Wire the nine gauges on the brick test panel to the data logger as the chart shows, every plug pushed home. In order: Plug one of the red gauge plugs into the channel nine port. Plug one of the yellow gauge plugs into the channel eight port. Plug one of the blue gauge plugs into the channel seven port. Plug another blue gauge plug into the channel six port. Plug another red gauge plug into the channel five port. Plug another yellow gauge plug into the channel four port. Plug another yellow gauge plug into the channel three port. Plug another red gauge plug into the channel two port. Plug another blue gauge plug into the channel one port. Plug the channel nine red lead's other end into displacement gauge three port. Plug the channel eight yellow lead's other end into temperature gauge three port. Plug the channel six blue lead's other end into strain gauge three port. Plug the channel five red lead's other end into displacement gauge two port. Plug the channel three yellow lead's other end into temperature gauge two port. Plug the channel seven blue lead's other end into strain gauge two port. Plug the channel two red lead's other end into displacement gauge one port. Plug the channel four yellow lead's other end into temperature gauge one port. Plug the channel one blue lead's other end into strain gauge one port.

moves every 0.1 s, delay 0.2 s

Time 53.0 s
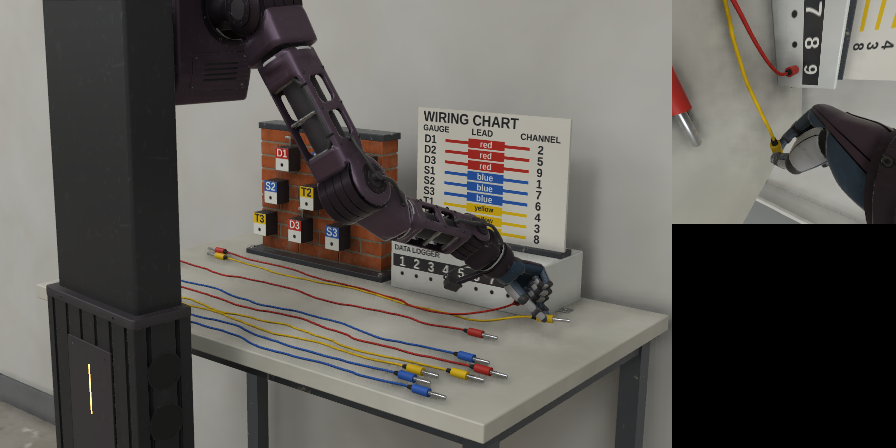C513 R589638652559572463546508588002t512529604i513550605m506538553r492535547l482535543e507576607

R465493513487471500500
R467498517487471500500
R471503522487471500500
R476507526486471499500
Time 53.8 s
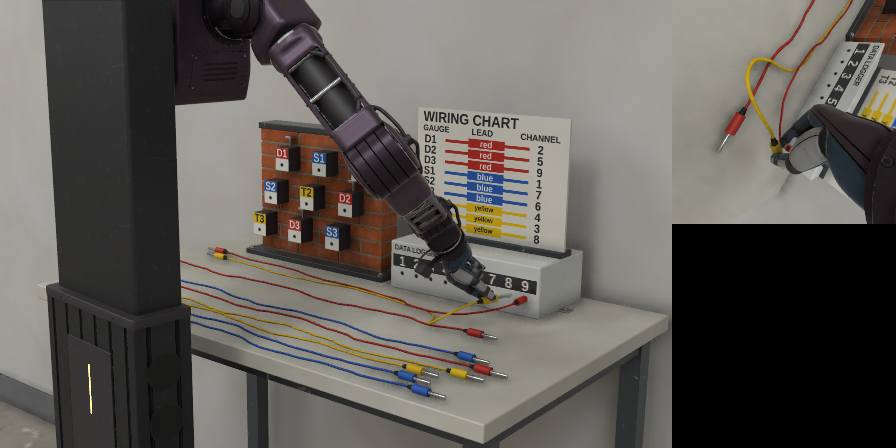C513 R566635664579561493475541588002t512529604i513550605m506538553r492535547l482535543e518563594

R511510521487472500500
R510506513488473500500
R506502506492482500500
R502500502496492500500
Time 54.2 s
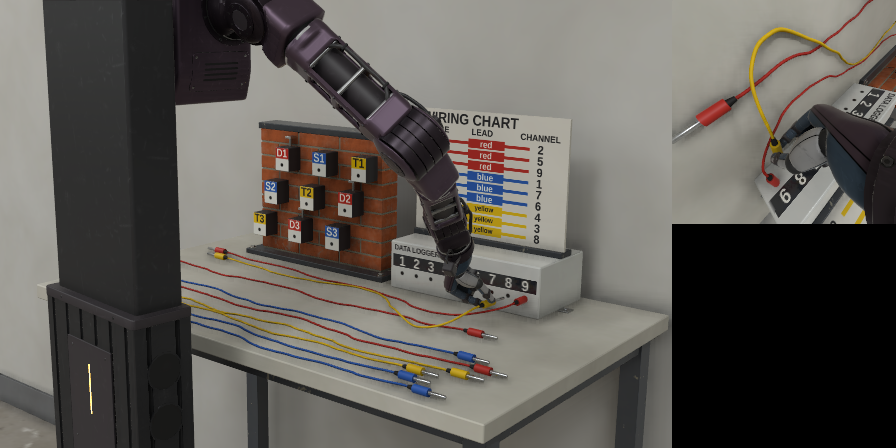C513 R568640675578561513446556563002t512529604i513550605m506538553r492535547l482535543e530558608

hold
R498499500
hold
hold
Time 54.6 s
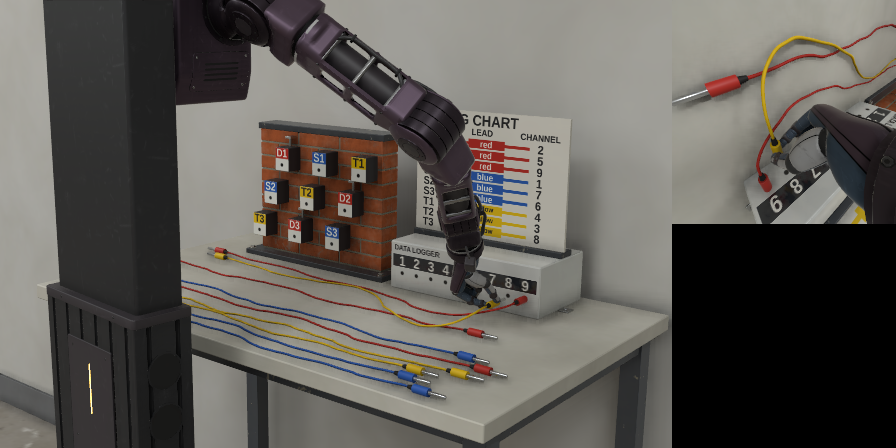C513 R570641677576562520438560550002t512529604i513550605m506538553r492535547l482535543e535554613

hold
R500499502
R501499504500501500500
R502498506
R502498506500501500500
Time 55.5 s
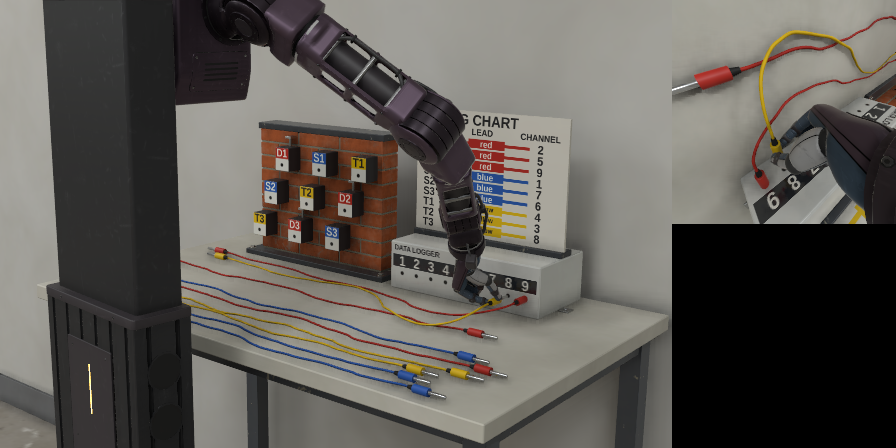C513 R572641679576562519439560551002t512529604i513550605m506538553r492535547l482535543e535555614

R502499504
R501499503
hold
hold
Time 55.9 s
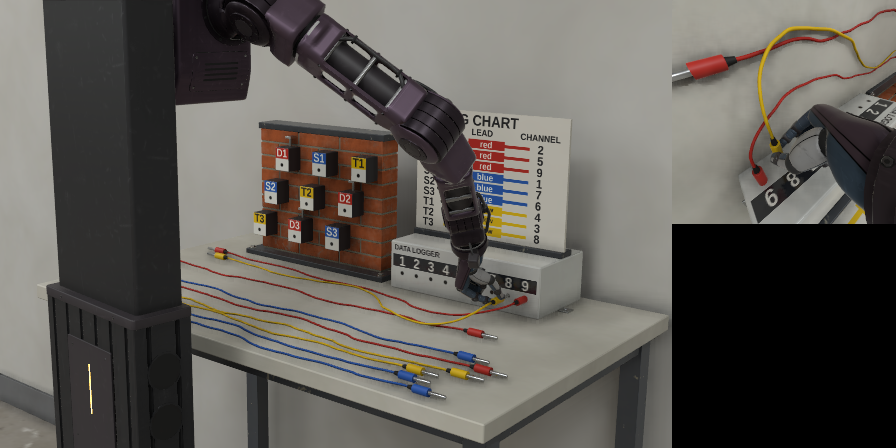C513 R573641681577561519439560551002t513529604i513550605m506538553r492536547l482535543e535555617

hold
R501499502t503520491i504480491
R503499504t504525489i505475488
R504499506t504525488
R505499506i505474487
R505499506
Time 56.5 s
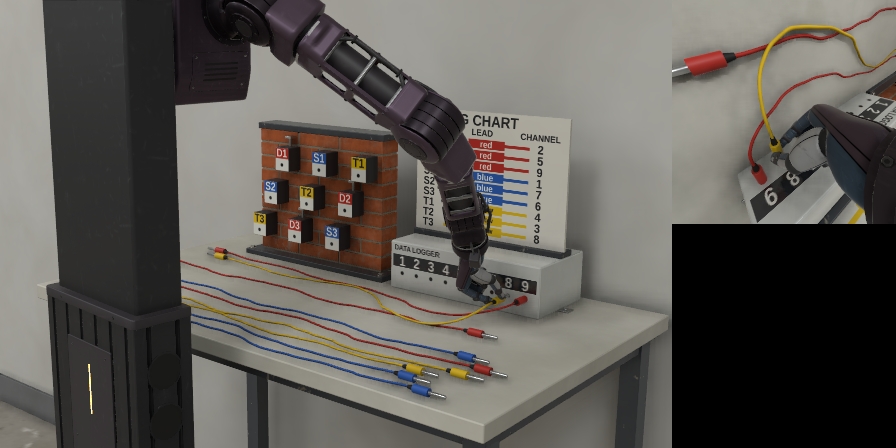C513 R574640682577562519439560551001t513530604i513550605m506538553r492536547l482535543e535555618

R505499507
R505499506501500500500
hold
hold
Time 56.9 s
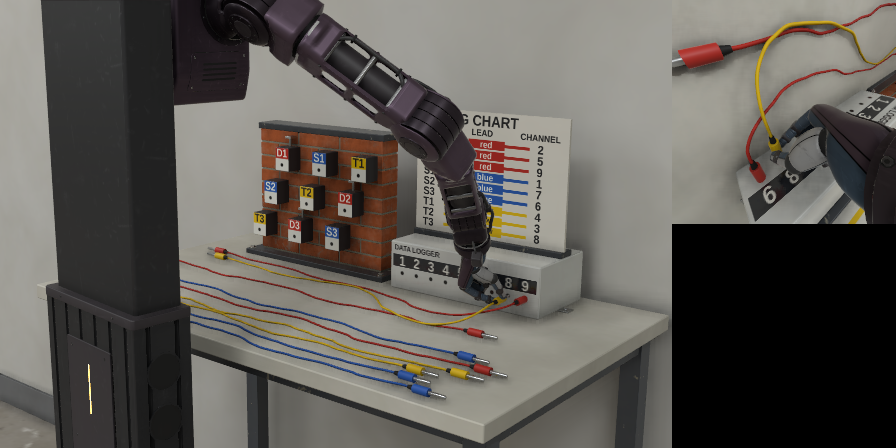C513 R575640683576562519439560551001t514530604i514550605m506538553r492536547l482535543e536555620

R502500502
R502500502
hold
R501500501t501513496i502486495
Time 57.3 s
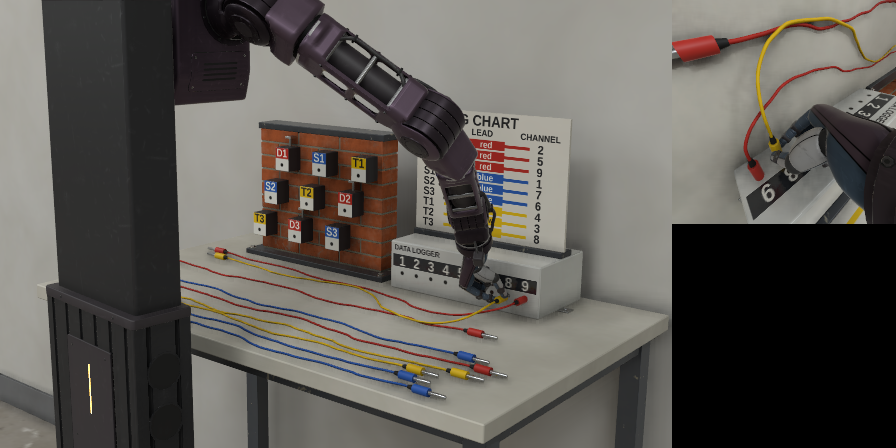C513 R575640684576562519438560551001t514530604i514550605m506538553r492536547l482535543e536554621

R498500500t499500500i500499500
R497500499t500498500i500502500
Rt500497500i499504500
Rt501497499
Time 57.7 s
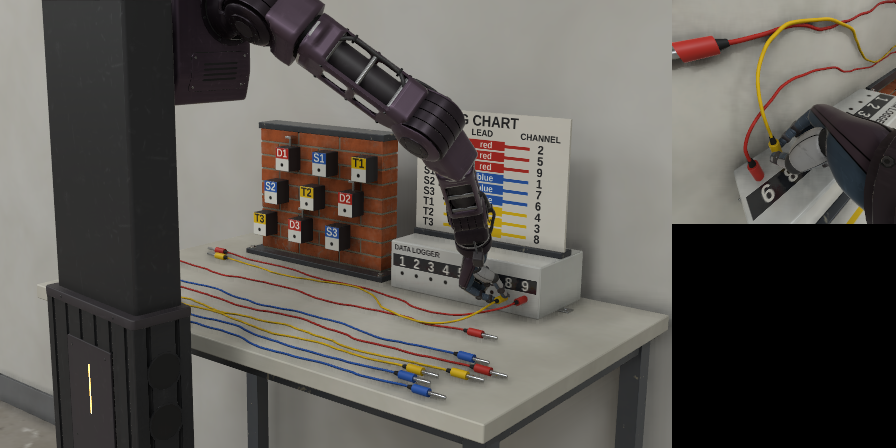C513 R575640684576562520438560551003t513529604i514551606m506538553r492536547l482535543e536554620

hold
R497499497t500498500m500499502r500500501l500500501
R493500493m500499505r500499503l500499503
R491501489500499500500t499499501m500499503r500497504l500498505
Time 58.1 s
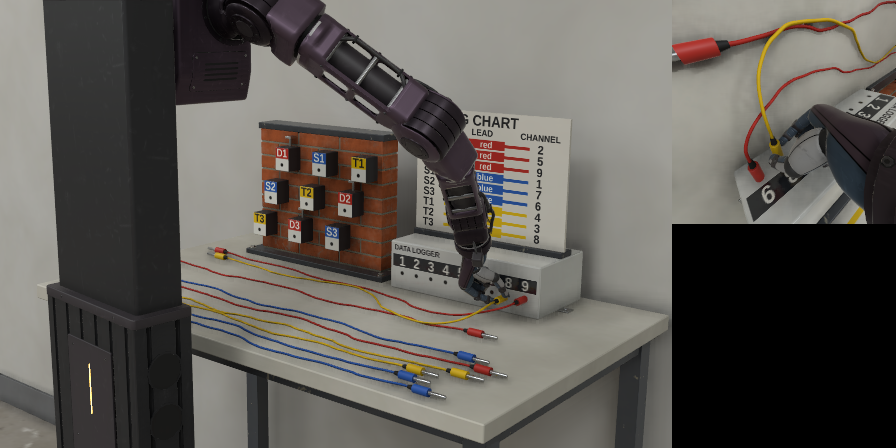C513 R575641684576562519439560551008t514526604i513554606m506538553r492536547l482535543e536555620

R489501488m500499506r500498505l500499503
R491500491r500499503
R494500495m499500504l500500501
Rr500500502
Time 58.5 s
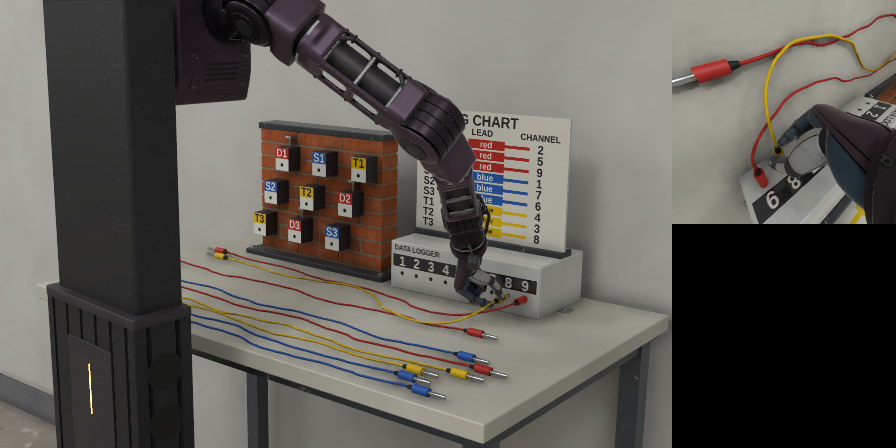C513 R572641680576562520438560551009t513524605i513555606m506536558r492534552l482533547e535555616

Rm500500502l500500501
Rt499505500i500494500r500500503l501500503
hold
Rt499505500i500493500
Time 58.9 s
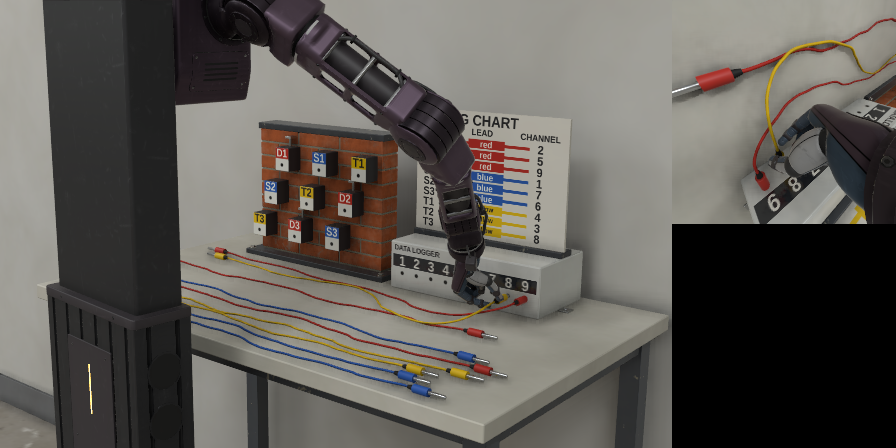C513 R571641679576562520438560551008t513524605i513554606m505536562r492534554l482533548e535555614

Rt500505500i501493500
Rt500505500i501493499
Rt501505500i501495499
Rt501506498i501492498
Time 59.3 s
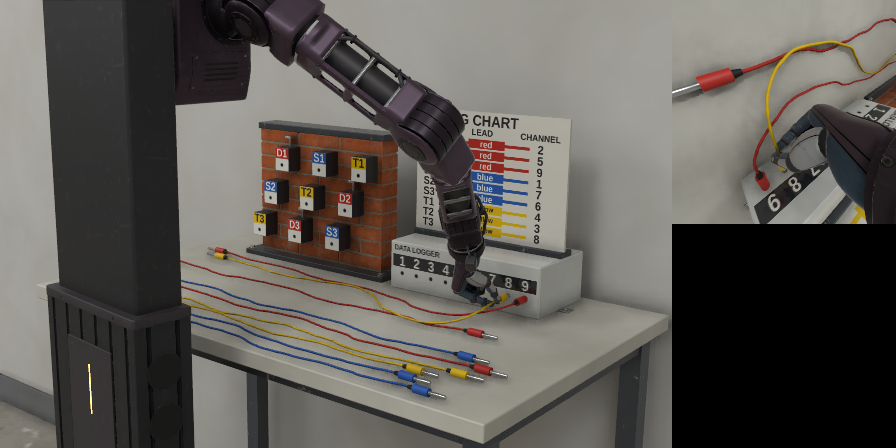C513 R571641679576562520438560551000t512530605i513547606m506536562r492534556l482533550e535555614

Rt501513495i502485494m500500498r500500498l500500498
Rt502520491i504477490m500500497
Rt502522491i504477489r500500497
R501500502m500500497l501500498
R503500504m500500497r500500498
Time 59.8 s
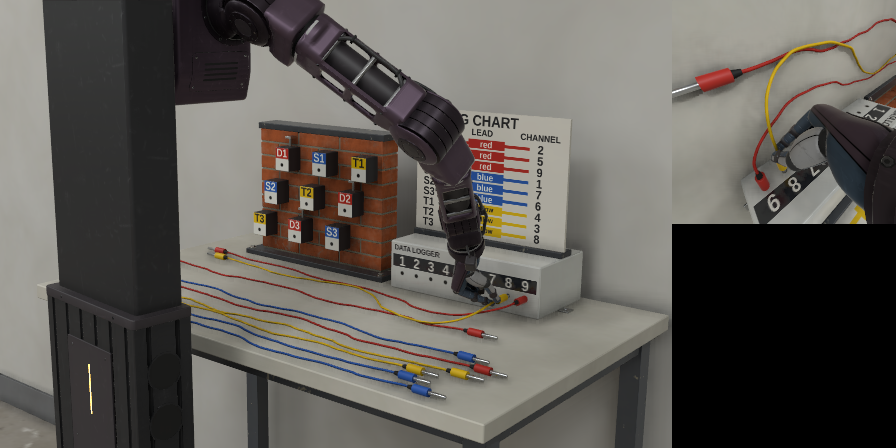C513 R571641679576562520438560551000t512531605i514545606m506536561r492534554l482533549e535555614

R505499506t502521491r500500498l500500498
R507499508m500500497r500500498l500500498
R509499510
R511499512m500500497r500500498l500500498
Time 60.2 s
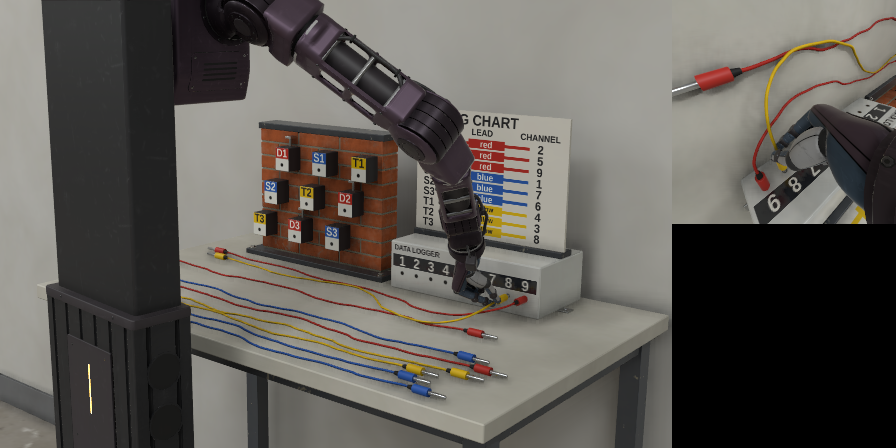C513 R571641679576562520438560551000t513532605i515544606m506536557r492534552l483533547e535555615

R512499514501499499500
R513499515
R509498514m500501499r500501498l500501499
R506494513
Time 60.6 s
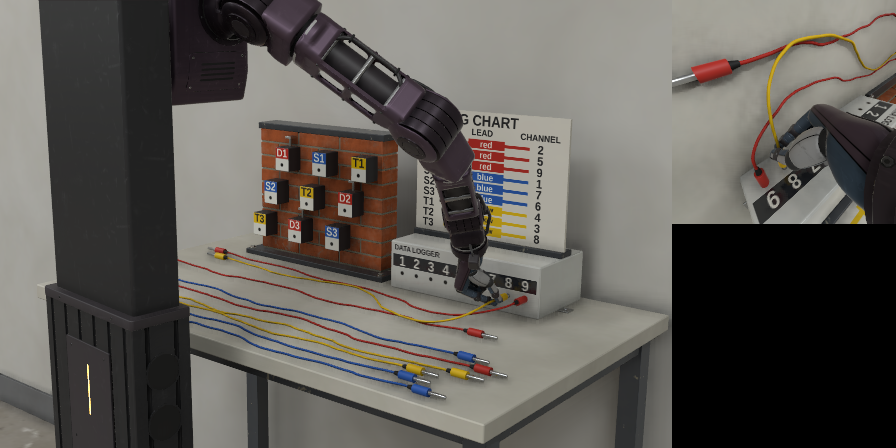C513 R573641680576562519438560550000t516534604i515544606m506536554r492533550l482533545e536555618

Ri502482491m500501499l500501499
Rr499501499l500501499
hold
hold
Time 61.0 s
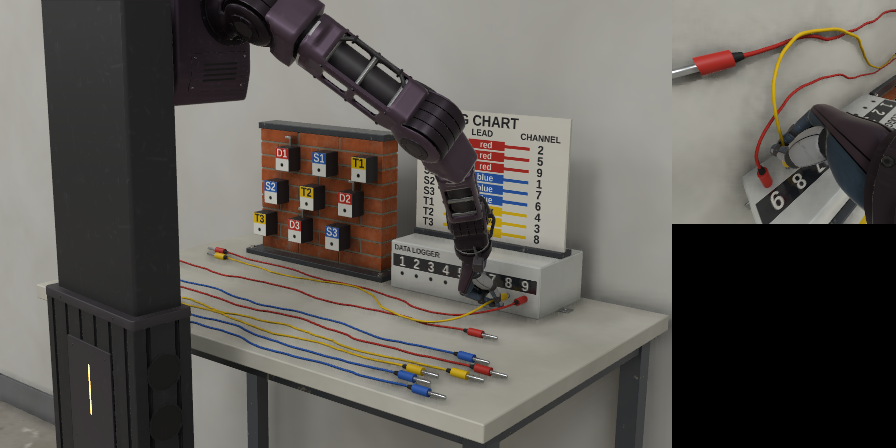C513 R574642681576562519438560550000t519538603i515542605m506538553r492534548l482535543e536555620

R506495513r500501499
R507496514
hold
R505494512t495514494i503479490
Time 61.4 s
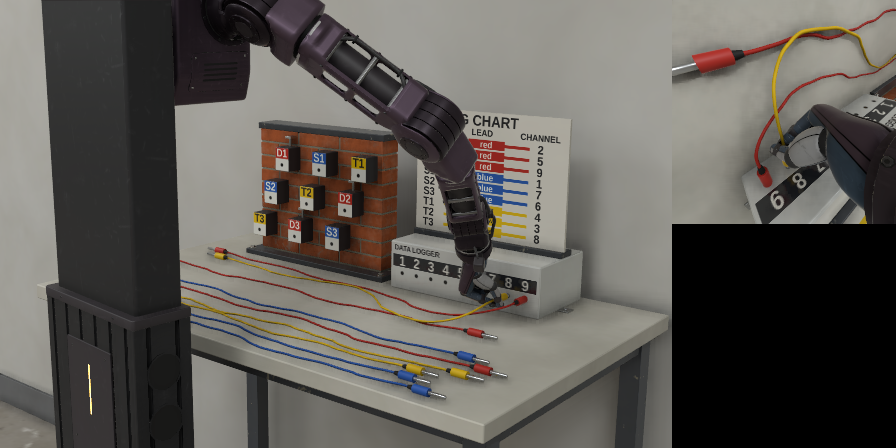C513 R575643681576562520438560550000t519538603i515543606m506538552r491535547l482535543e536555620

hold
hold
R506495512
R507496513
hold
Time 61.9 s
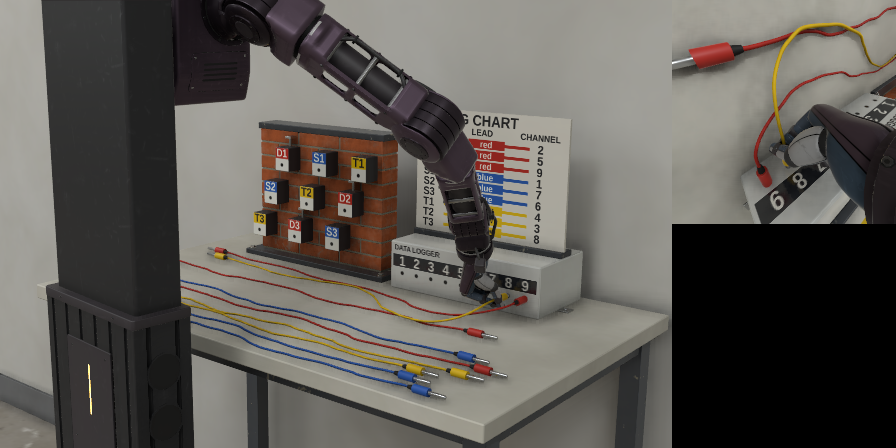C513 R575643682576562520438560550000t521538603i514543605m506538552r491536547l482535543e536555621

hold
hold
R507495513
R508496514
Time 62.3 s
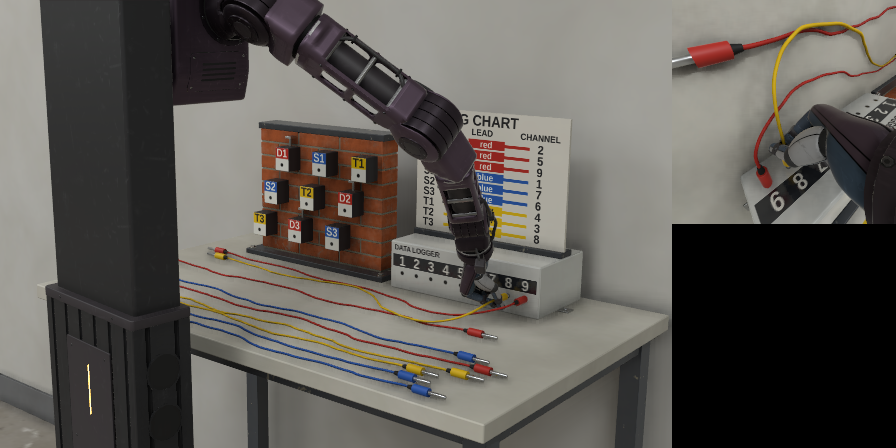C513 R575643682576562520438560550000t521538603i514542605m506538552r491536547l482535543e536555622

hold
hold
hold
hold
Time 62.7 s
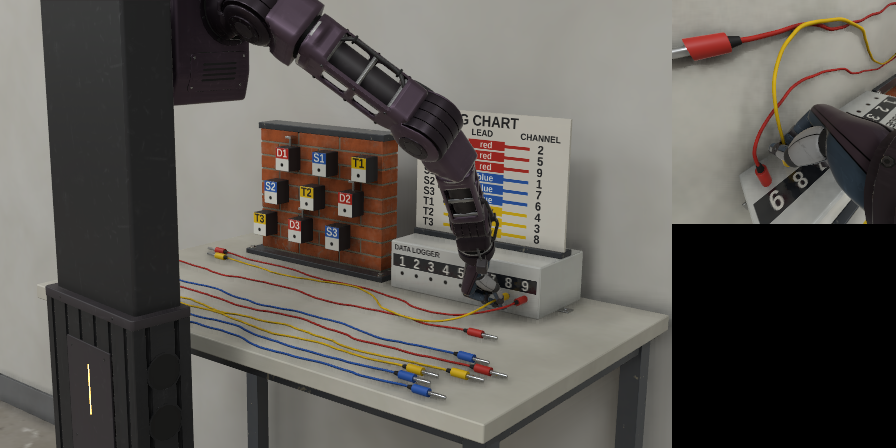C513 R576644683576562520438560550000t521538603i514542605m506538552r491536547l482535543e536555624

hold
R500498503t495512495i503483492m500500501r500500501
R497500499t494502498i501495497m500499504r500498502l500500501
R497500498t492490501i499508500m500498507r500499505l500499504
Rt492487501i498513500m500500505r500499507l501498504
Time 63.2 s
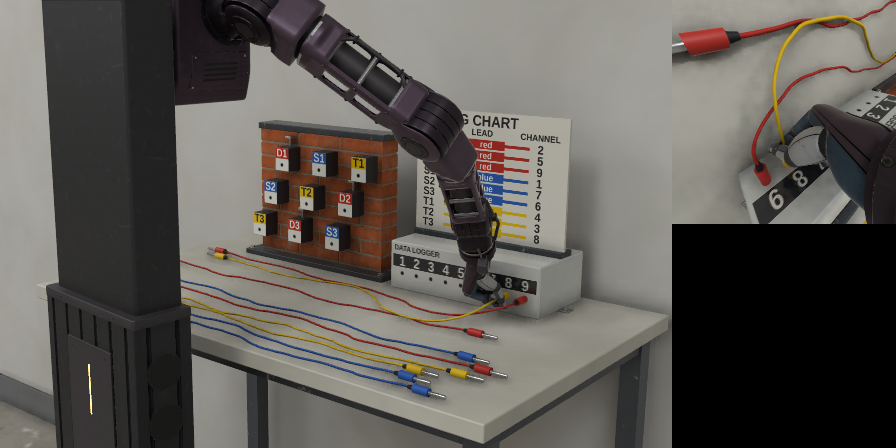C513 R577644683576562521438560550000t521538603i514542605m506538553r492536547l482535543e536555624

Rt493487502m500500505l500499503
Rt495490501m500500504r500500504
R495497498t499497500l500500501
R492494496l500500501
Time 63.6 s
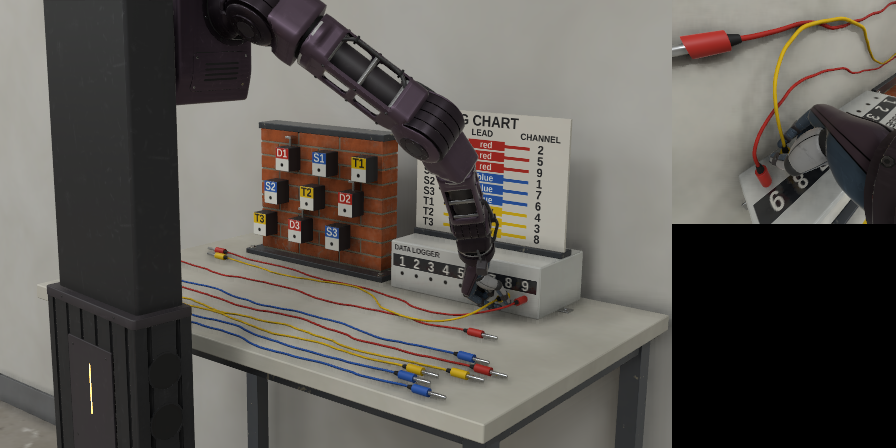C513 R576644683576561521438560551006t513526604i513552605m506537559r492534554l482534547e536555622

R489492495t501502500l500500501
R490492496l500500501
R493495497
Rl501499502
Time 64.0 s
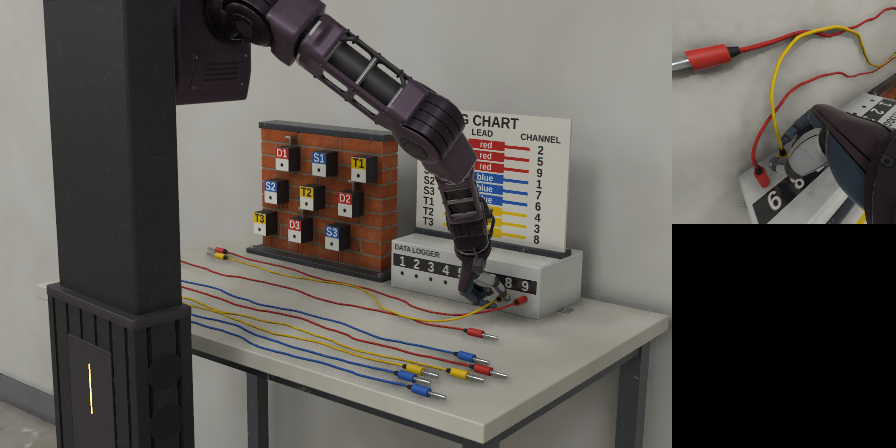C513 R574642682576561521438560551010t512523604i513555605m506536562r492534555l481534548e535555619

hold
Rt500505500i500496500
hold
Rt500505500i500496500
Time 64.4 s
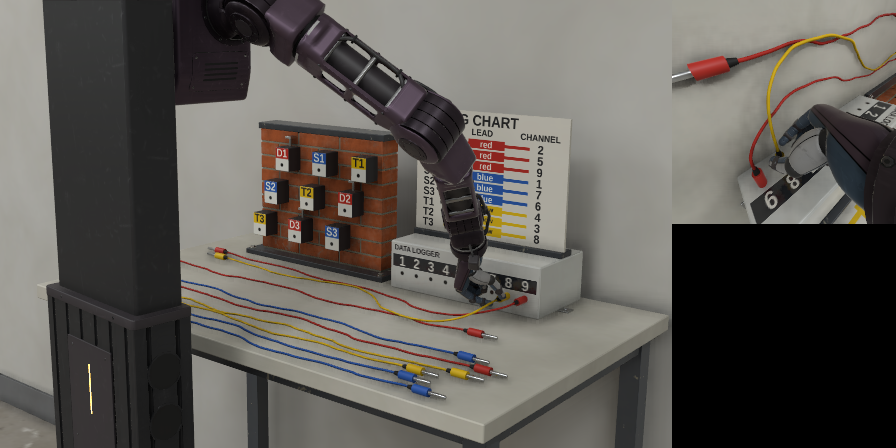C513 R573641681576561521438560551009t512524605i513555605m506536562r492534555l482533550e535555616

Rt500505500i500495500
Rt500505500
Rt500505500i501495500
Rt500500499i501495500
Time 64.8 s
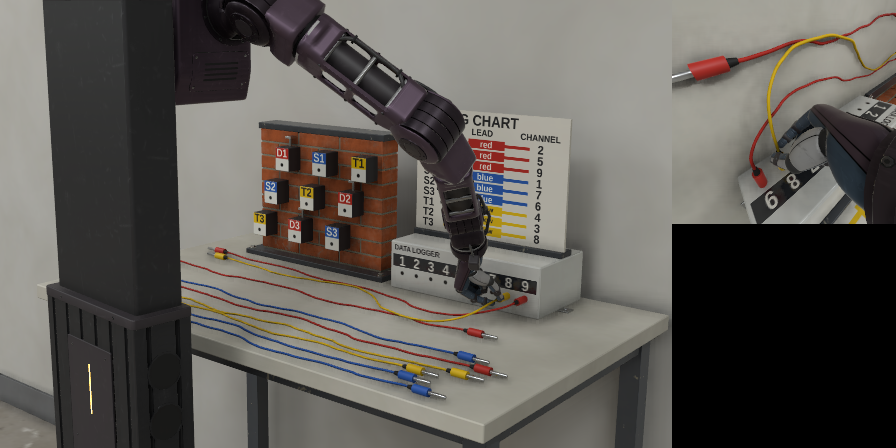C513 R573641681576561521438560551001t513530605i513550605m506536562r492534555l482533550e535555616

Rt500504499i500496499
Rt501513496i502488496m500500498r500500498l500500499
Rt502520493i503483492m500500497l500500498
Rt502522491i504480491r500500497l501500498
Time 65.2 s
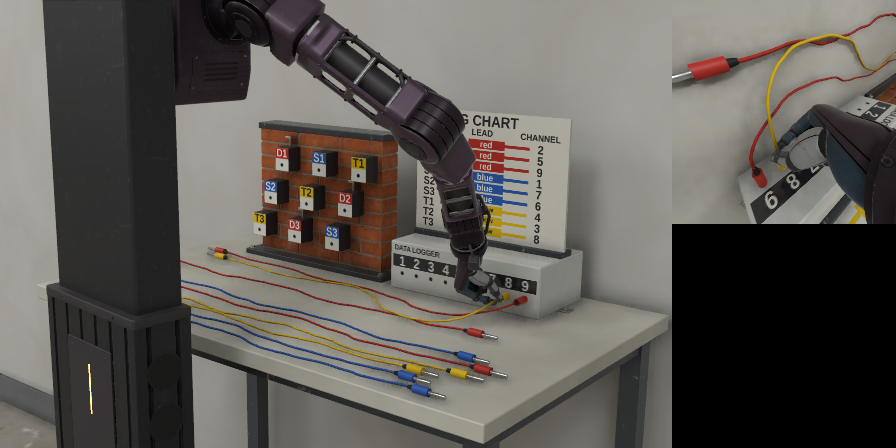C513 R573641681576561521438560551000t513531605i514547606m506536562r492534555l482533550e535555616

Rm500500497l501500498
Rm500500497r500500498l501500498
Rr500500498
Rm500500497r500500498l500500498
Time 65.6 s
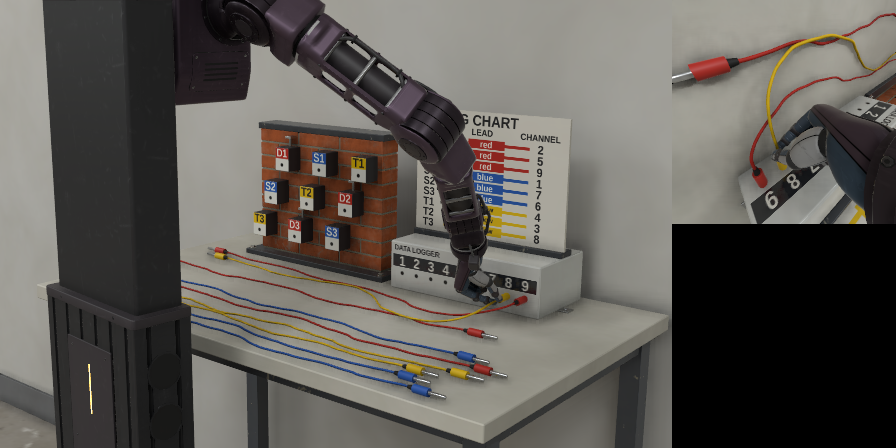C513 R573641681576561521438560551000t512533605i514546606m506536559r492534553l483533548e535555616

R501499502
R503499504m500500497r500500498l500500498
R504499505
R505499507
R506499508m500501499r500501498l500501499
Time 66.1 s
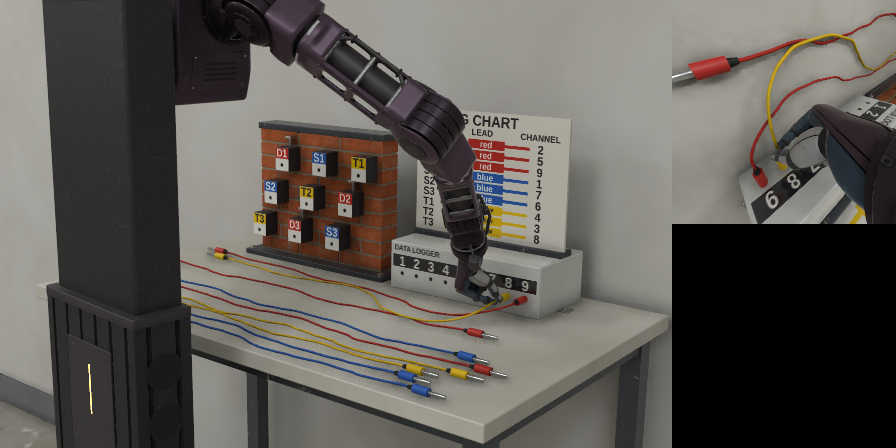C513 R573641681576562521438560551000t513533605i514546606m506536555r492534550l482533545e535555617

R507499509
R507499509
R507499509
R507499509
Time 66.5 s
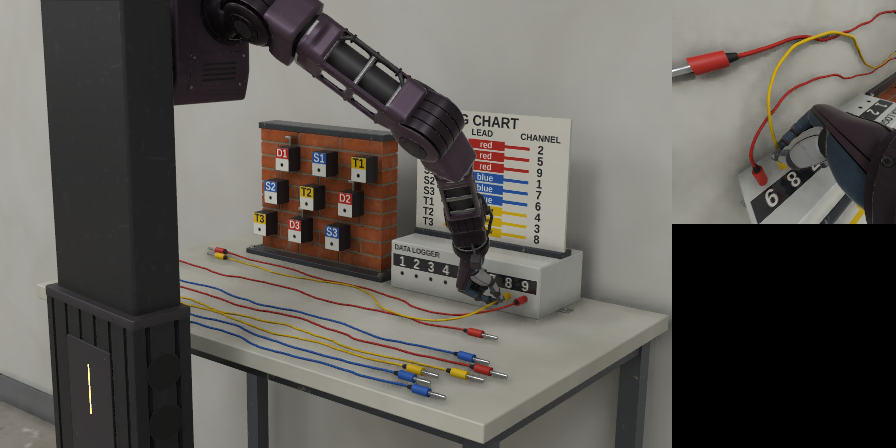C513 R574641681576562520438560550000t513533605i514546606m506537553r492535548l482534544e536554619

hold
hold
hold
R501499503r500501499l500501500
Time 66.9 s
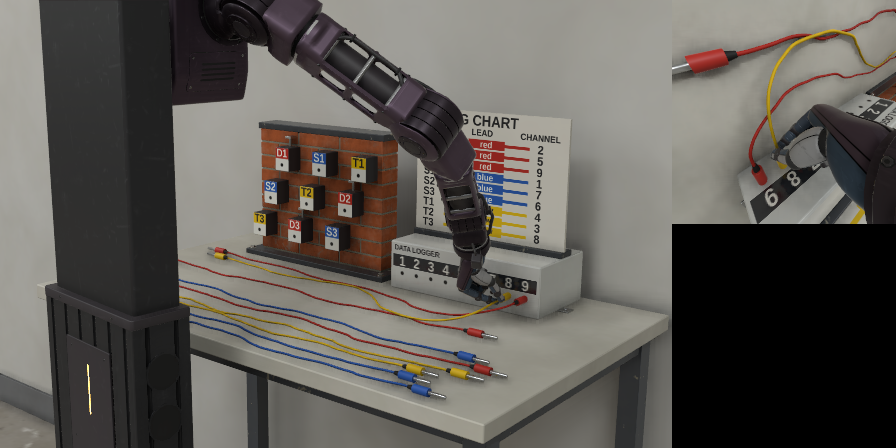C513 R574641682576562520438560550000t514533605i513547606m506537553r492535548l482534544e536554620

R497499498t500513495i503487494m500500502r500500501l500500501
R497500498t499500498i501499498m500499506r499501504l500499503
Rt498491500i499508499m500499505r500499504l500499506
R498500499t498489500i498509500m499500505
Rt499489500i498509500m499500505r500498503
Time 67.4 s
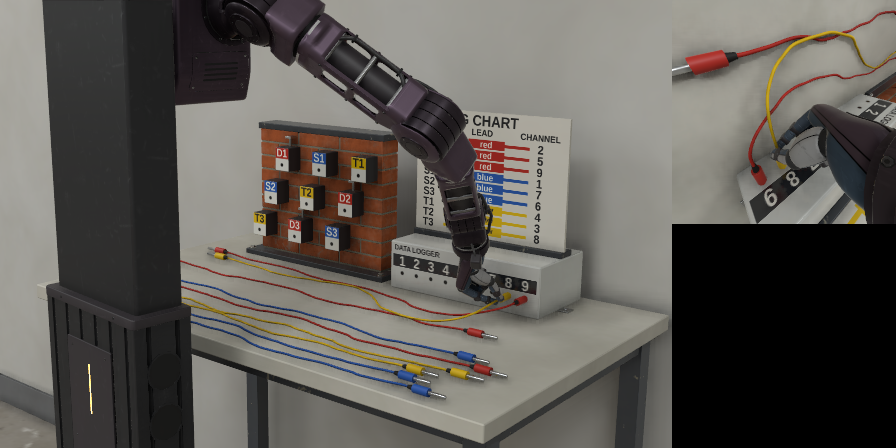C513 R574641682576561521438560551000t514533604i515547606m506537556r492535549l482534545e536554617

Rt500495500i499504500m500500502
Rt500499500m500500502r500499502
Rr500500502
R497498500t500501500
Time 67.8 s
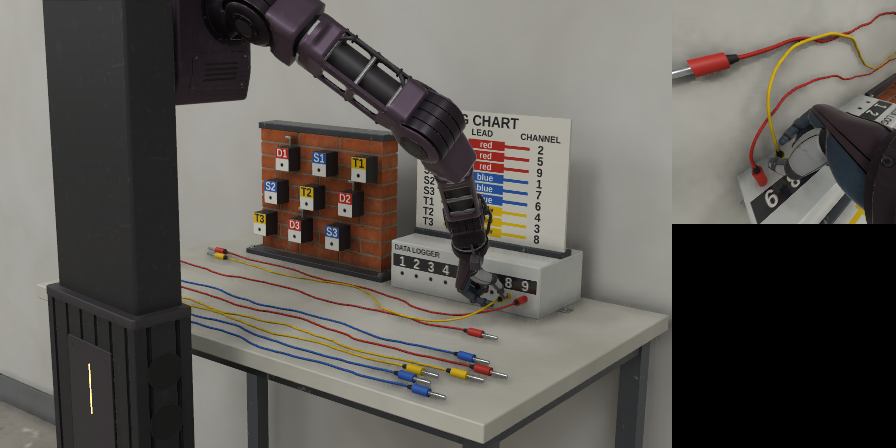C513 R573641681576561521438560551012t513521604i513556605m505536562r492533553l482533549e535554617

R494495499
R490493498
R488490497
R484489495
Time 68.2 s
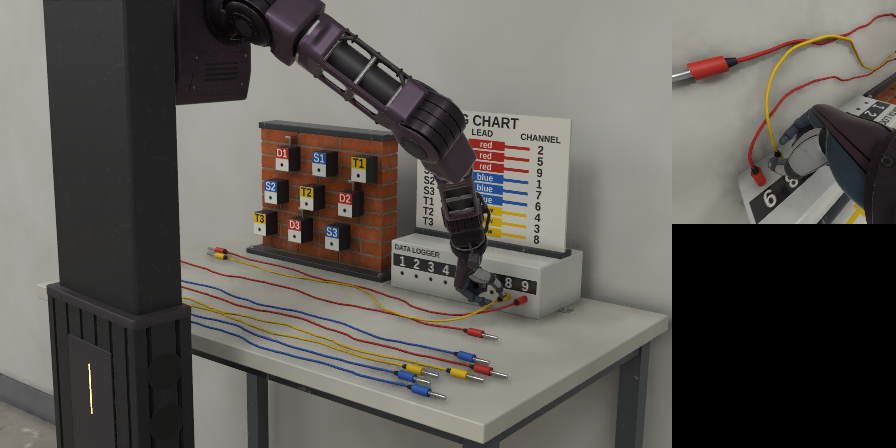C513 R572640681576561521438560551011t513522604i513556605m505536562r492533555l482533550e535554616

R481487490
R475487482502505500500
R470485473506514500500
R467485465510522500500
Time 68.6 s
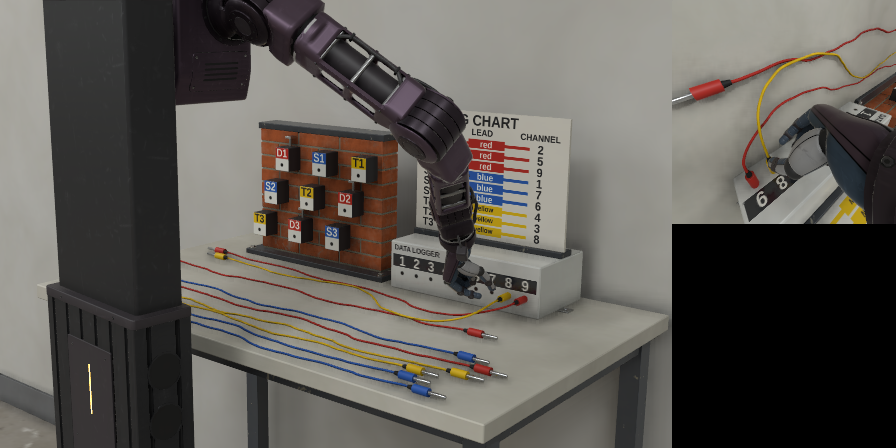C513 R566636678576561520438560551011t513522604i513556605m505536562r492533555l482533550e535553610

R466485458512525500500
R467487454512526500500
R469489452512526500500
R470491451512526500500
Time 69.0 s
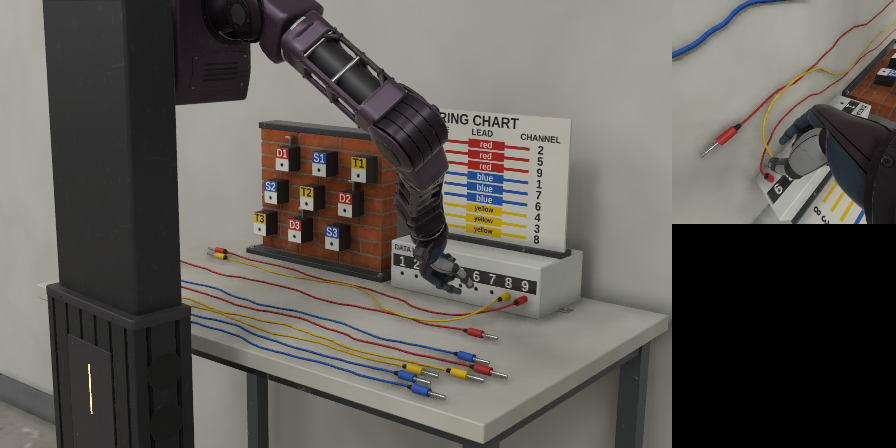C513 R554630663579561507454551573011t513522604i513556605m505536562r492533555l482533550e526554593

R471493449512526500500
R471496448512526501500
R472498448512526501500
R472500448512526500500e458489471
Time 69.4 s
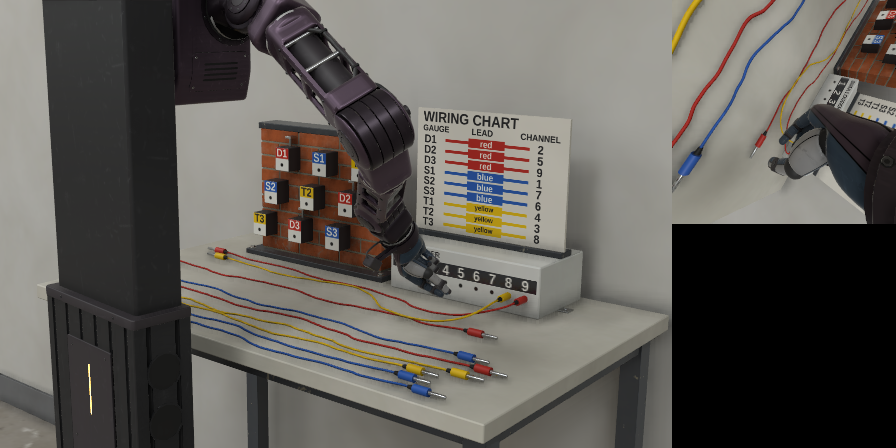C513 R544627643578562490482538591011t513522604i513556605m505536562r492533555l482533550e514551576

R473502447511526500500e453490474
R474506449511526500500e449493478
R477510451511526500500e447497484
R480514458511526500500
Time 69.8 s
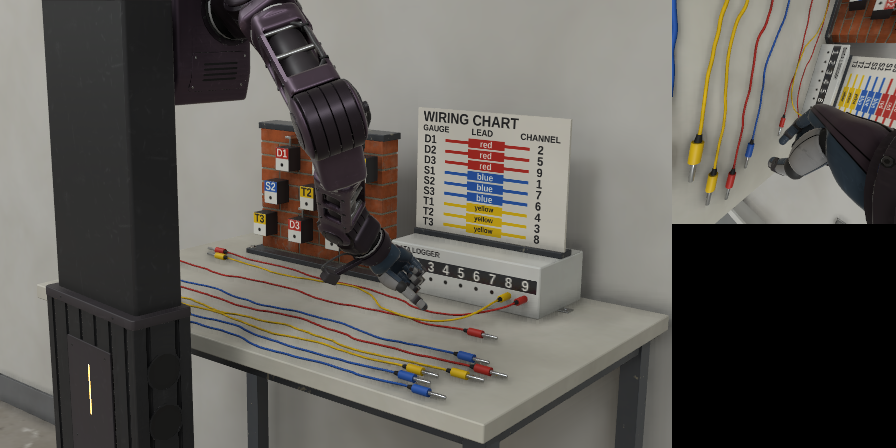C513 R534627623570566475513522597011t513522604i513556605m505536562r492533555l482533550e499546564

R485517467511526500500
R490518478511526501500
R495517489511525501500
R499513496509520501500
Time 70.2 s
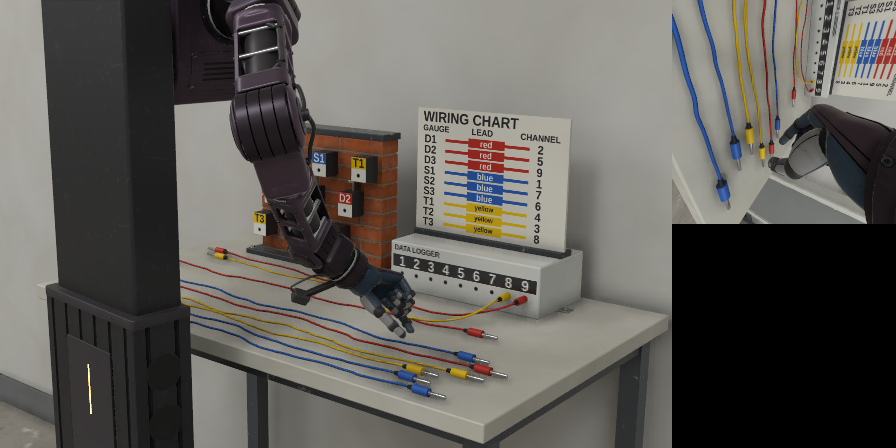C513 R527633607559572463545508589011t513522604i513556605m505536562r492533555l482533550e480547560

R500507500505512500500
hold
hold
hold
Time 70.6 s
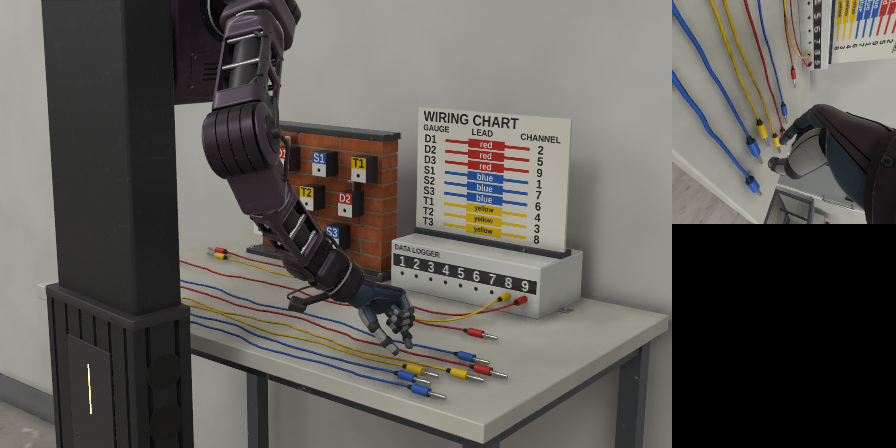C513 R526637604549577459564500577011t513522604i513556605m505536562r492533555l482533550e471553563

hold
hold
R501499502
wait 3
R502509500
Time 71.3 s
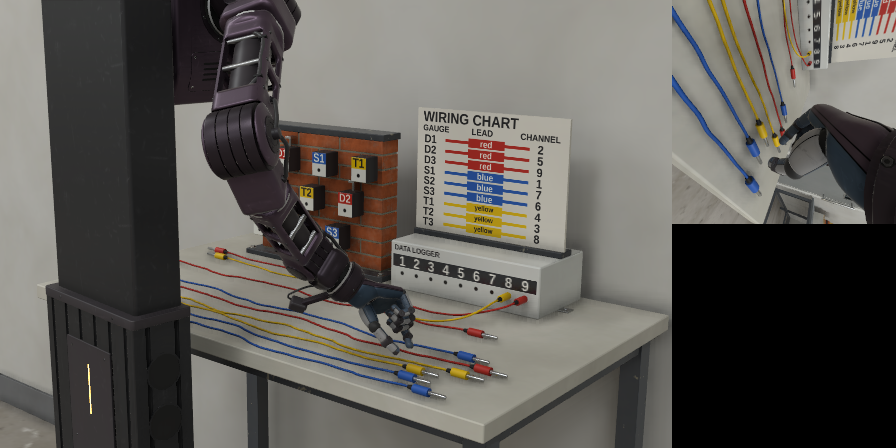C513 R526637605549577459564500577011t513522604i513556605m505536562r492533555l482533550e471553563

R505518498
R505523497
R504521498
R501517500
R500513501
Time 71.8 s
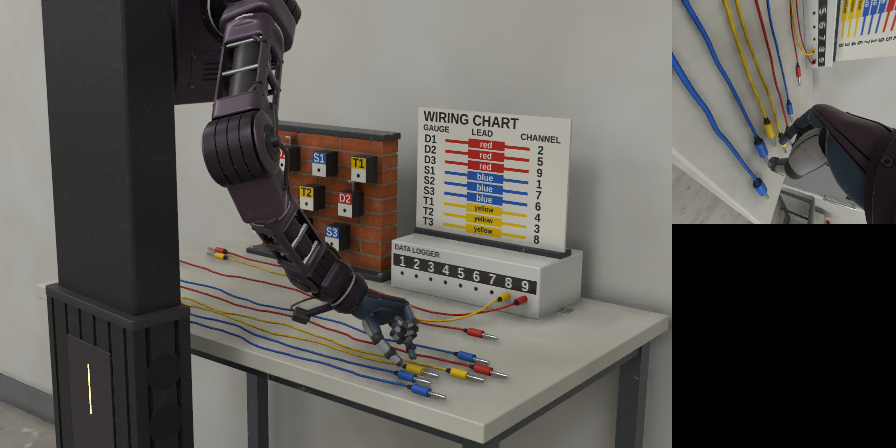C513 R527642604549576459564500577011t513522604i513556605m505536562r492533555l482533550e470556565

R500507501
R500503501
hold
Rt500504500i500496500
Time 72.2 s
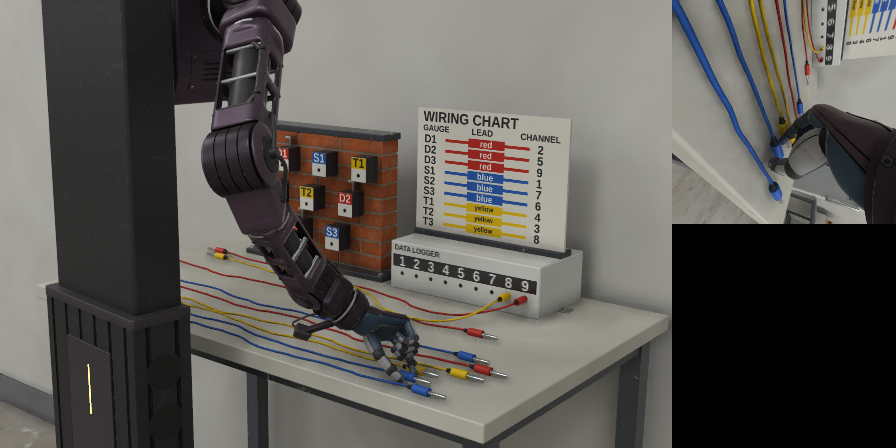C513 R528648603549577459564500577011t513522604i513556605m505536562r492533555l482533550e470560568

hold
Rt500504500e504499499
R501500501t500504500i500496500
Rt500504500i500496500
